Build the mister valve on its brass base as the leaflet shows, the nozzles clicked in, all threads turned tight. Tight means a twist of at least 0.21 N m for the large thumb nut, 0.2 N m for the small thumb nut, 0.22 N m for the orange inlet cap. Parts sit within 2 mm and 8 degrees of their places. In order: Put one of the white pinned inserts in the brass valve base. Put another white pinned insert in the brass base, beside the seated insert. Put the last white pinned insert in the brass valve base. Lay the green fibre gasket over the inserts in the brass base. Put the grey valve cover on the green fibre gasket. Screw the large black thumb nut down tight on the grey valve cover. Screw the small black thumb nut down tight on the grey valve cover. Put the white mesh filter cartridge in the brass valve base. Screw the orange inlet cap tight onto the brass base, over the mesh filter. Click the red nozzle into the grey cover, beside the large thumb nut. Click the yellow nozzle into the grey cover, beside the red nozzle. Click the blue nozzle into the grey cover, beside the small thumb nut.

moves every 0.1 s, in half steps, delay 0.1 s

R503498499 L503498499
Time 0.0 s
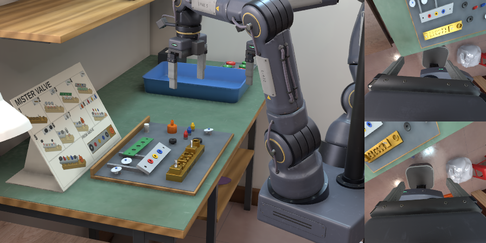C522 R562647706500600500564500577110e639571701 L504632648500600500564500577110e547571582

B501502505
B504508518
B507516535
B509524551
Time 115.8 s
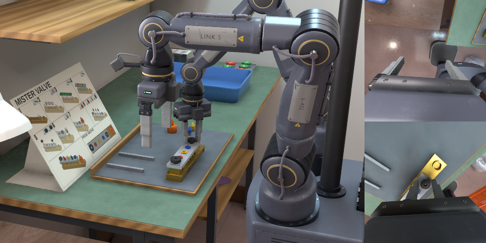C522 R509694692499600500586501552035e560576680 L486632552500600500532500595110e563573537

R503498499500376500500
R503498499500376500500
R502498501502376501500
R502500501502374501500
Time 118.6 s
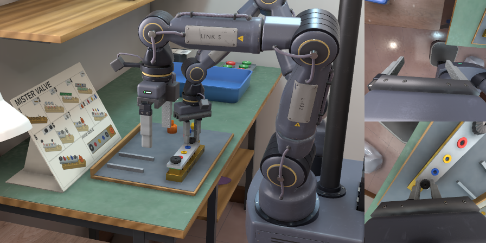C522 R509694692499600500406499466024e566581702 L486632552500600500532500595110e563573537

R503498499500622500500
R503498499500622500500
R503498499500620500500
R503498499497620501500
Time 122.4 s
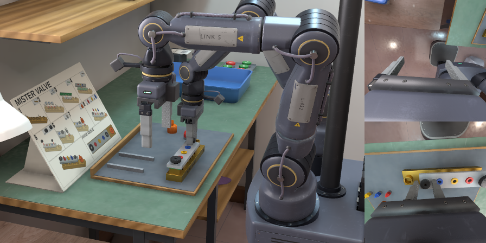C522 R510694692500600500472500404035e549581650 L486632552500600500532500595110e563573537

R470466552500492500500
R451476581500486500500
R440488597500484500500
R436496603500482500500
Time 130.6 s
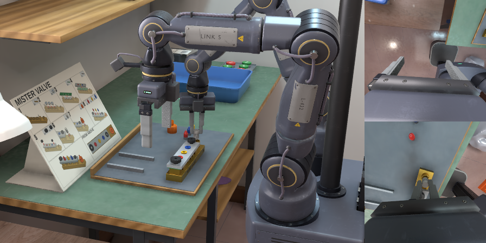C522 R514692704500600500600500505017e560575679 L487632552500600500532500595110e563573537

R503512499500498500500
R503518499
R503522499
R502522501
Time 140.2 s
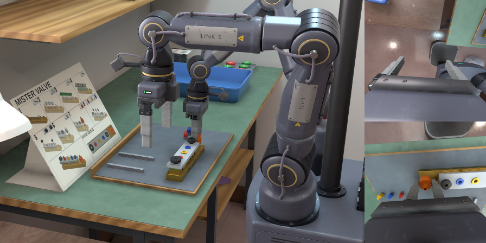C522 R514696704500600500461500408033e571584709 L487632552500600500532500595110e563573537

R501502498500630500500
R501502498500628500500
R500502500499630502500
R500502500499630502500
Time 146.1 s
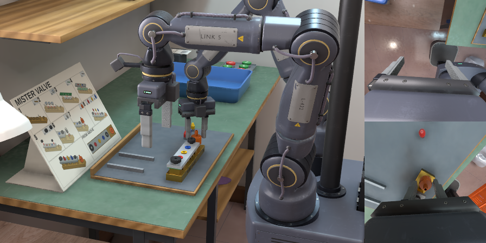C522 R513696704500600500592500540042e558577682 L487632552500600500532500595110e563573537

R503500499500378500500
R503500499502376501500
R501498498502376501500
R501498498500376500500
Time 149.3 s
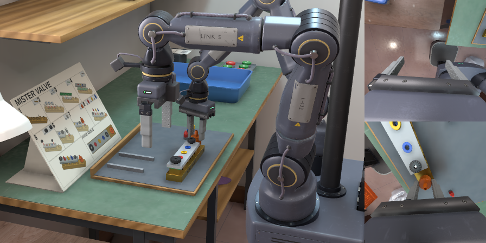C522 R514696704499600500427500568033e566580699 L487632552500600500532500595110e563573537

R499500502500626500500
R501500503500626500500
R501500503500626500500
R501500503498626499500
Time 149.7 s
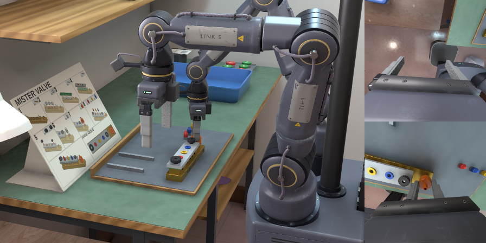C522 R513696704500600500507500600033e563578693 L487632552500600500532500595110e563573537

R501500503500630500500
R501500503500630500500e478496459
R501498503500626500500
R501498503500628500500
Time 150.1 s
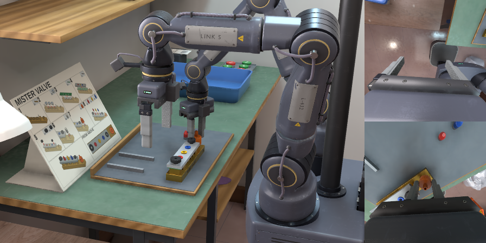C522 R514696704500600499583500556033e560577686 L487632552500600500532500595110e563573537

R503498503502626501500
R503498503502628501500
R504498502500628500500
R504498502500626500500
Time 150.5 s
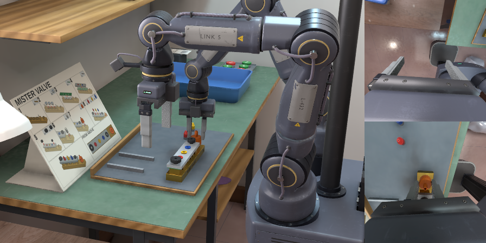C522 R514696704500600499596500471033e556577677 L486632552500600500532500595110e563573537

R504498502501626498500
R504498502501628498500
R504498502501628498500
R504498502500628500500
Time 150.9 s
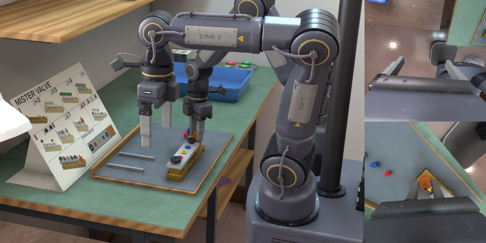C522 R514697704499600500538500407033e550579667 L486632552500600500532500595110e563573537

R502498501500628500500
R502498501500628500500
R502498501501602498500
R502498501501552498500
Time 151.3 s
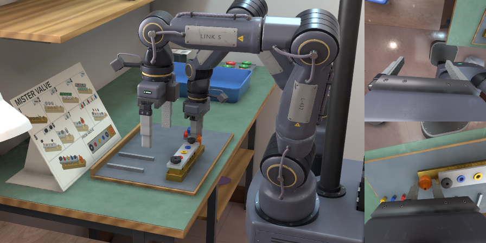C522 R514697704499600500452499412033e544584656 L486632552500600500532500595110e563573537

R502498501500516500500
R504498502500502500500
hold
R504498502500500500510
R504498502500500500509
hold
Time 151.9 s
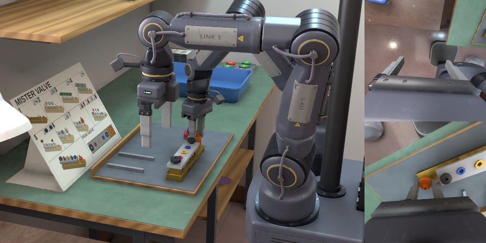C522 R514697704499600500440499420033e542586652 L486632552500600500532500595110e563573537

hold
hold
hold
R501500498500494500500
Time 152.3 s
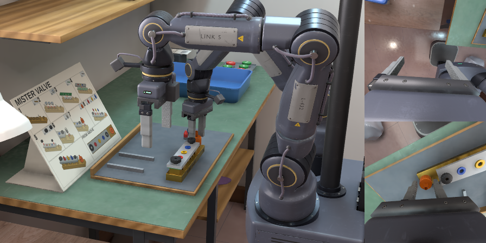C522 R514696704500600500440500420042e542586652 L486632552500600500532500595110e563573537

R502500501500482500500
R502498501500454500500
R504498502500416500500
R502498501500388500500
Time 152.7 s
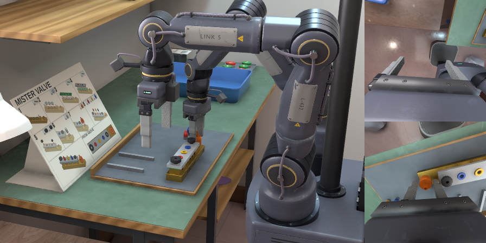C522 R514696704500600500459500409042e543585654 L486632552500600500532500595110e563573537

R502498501500376500500
R501498503499376502500
R501498503499376502500
R502498501500376500500
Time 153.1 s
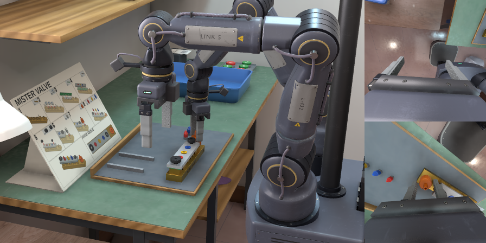C522 R514696704500600500543500410042e549580665 L486632552500600500532500595110e563573537

R500498500502378501500
R500498500500376500500
R502498501500376500500
R502498501500378500500
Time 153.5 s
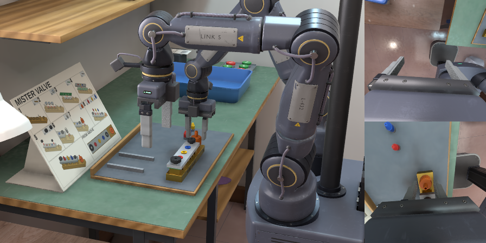C522 R513696704500600500599500486042e556577677 L486632552500600500532500595110e563573537

R500500500500378500500
R500500500500374500500
R501498498500378500500
R503498499500376500500
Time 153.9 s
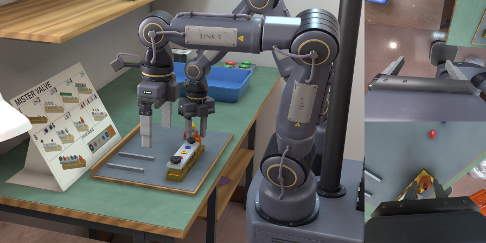C522 R513696704500600500575500566042e560577686 L486632552500600500532500595110e563573537

R501498498500376500500
R501500498500376500500
R501498498499374502500
R503498499500374500500e513506525
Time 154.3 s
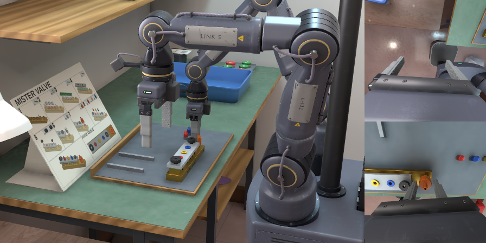C522 R513696704500600500508500600042e563578691 L487632552500600500532500595110e563573537

R503500499500376500500
R503500497500376500500
R503498499499376502500
R503498499501376503500
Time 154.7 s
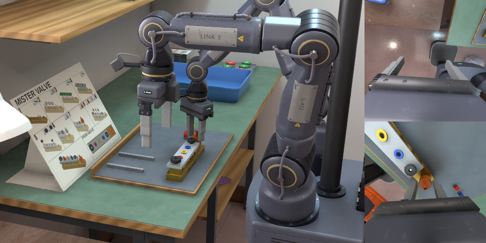C522 R513696704500600500429500571042e565579697 L486632552500600500532500595110e563573537

R503500499502376501500
R504500500502376501500
R504500502500376500500
R504498502500374500500
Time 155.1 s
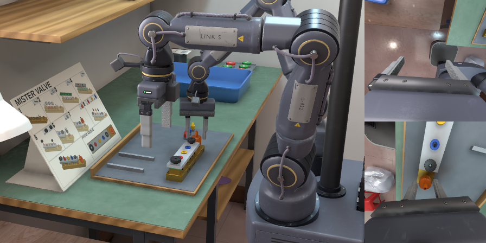C522 R514696704499600500400499491042e568581702 L486632552500600500532500595110e563573537

R502498501500378500500
R503498499500374500500
R502500501500376500500
R502500501499396502482
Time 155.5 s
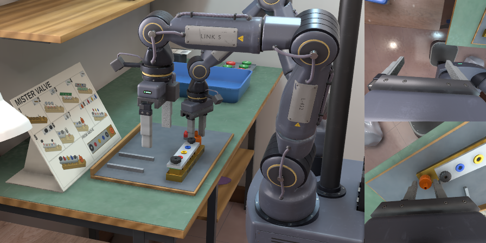C522 R514696704500600500453500412042e571584709 L487632552500600500532500595110e563573537

R502498501499438502500
R503498499500472500500
hold
R502498501502524501500
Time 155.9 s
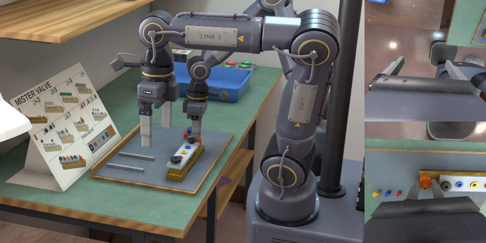C522 R514696704500600499480499402032e572585711 L487632552500600500532500595110e563573537

R502498501502570501500
R502498501500606500500
R503498499500618500500
R503498499500620500500e485486472
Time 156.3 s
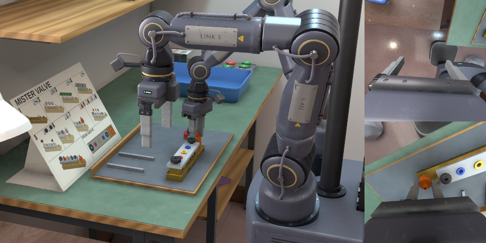C522 R514696704499600500434499425032e571584708 L487632552500600500532500595110e563573537

R501498498498622499500
R501498498498620499500
R500498500498622499500
R500498500500622500500
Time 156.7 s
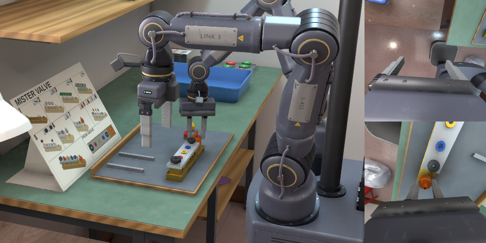C522 R514696704499600500400499501032e568581703 L487632552500600500532500595110e563573537

R500498500500620500500
R500498500500624500500
R500498500498624499500
R500498500498622499500
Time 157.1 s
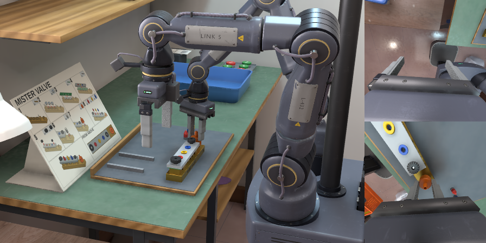C522 R513696704499600500435499576032e566579698 L487632552500600500532500595110e563573537

R500498500498620499500
R500498500498620499500
R499498502498622499500e480496464
R499498502498620499500
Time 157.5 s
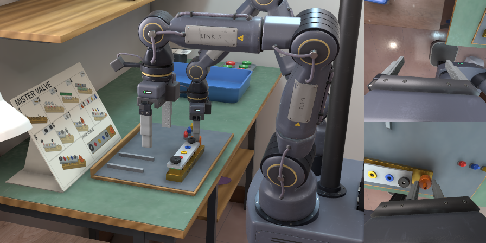C522 R513696704500600500525500597032e562578691 L487632552500600500532500595110e563573537

R501498503500618500500
R501498503500620500500
R501498503499622502500
R501498503500622500500
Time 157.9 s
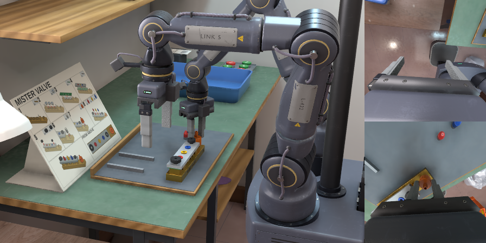C522 R513696704500600499584500555032e560577685 L486632552500600500532500595110e563573537

R501498503502620501500
R501498503502622501500
R502498501502622501500
R504498502500620500500
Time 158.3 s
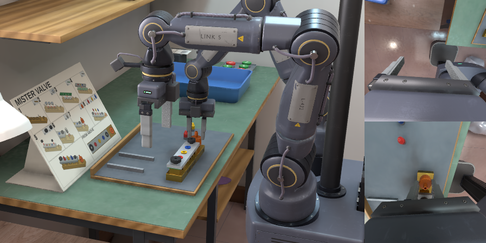C522 R514696704500600500593500464032e555578675 L487632552500600500532500595110e563573537

R504498502500624500500
R504498502500620500500
R504498502501620498500
R504498502501620498500
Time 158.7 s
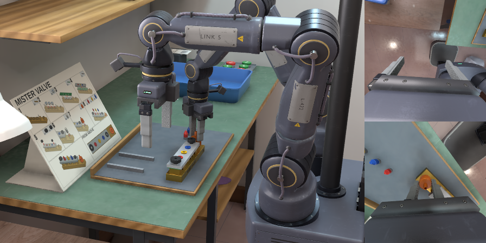C522 R514697704499600499543500410032e551579668 L486632552500600500532500595110e563573537

R502498501500622500500
R502500501500606500500
R502500501500570500500
R502500501500538500500
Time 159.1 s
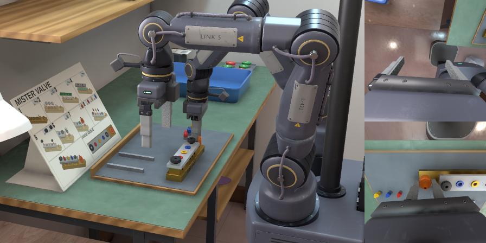C522 R514696704500600499470499404033e545583657 L486632552500600500532500595110e563573537

R504500502500518500500
R504500502500510500500
hold
hold
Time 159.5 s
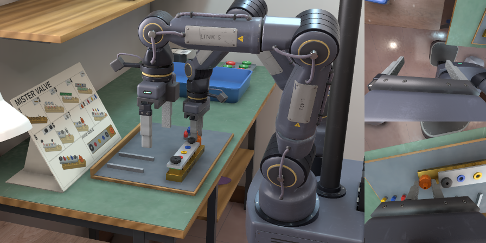C522 R514696704499600499460499408032e544584655 L486632552500600500532500595110e563573537

R504500502500504500510
hold
hold
hold
